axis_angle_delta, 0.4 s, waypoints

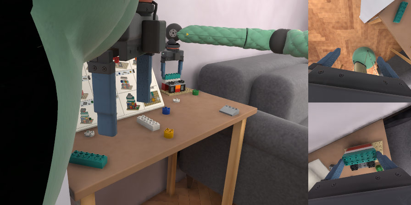R 929 -358 832, 1 0 -100, -30 -96 0, 94. L 404 435 995, 0 -1 -100, 41 -91 0, 110. Base. Camera 177 645 1113, 62 -71 -34, -75 -66 3

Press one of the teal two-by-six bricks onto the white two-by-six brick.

right position: -0.1 -0.1 -2.0; rotation: -0.10 0.89 0.44 1.1; gripper: 8.4
left position: 0.2 -0.1 0.0; rotation: 0.03 0.99 -0.11 0.1
base: 0.0 0.0 0.0
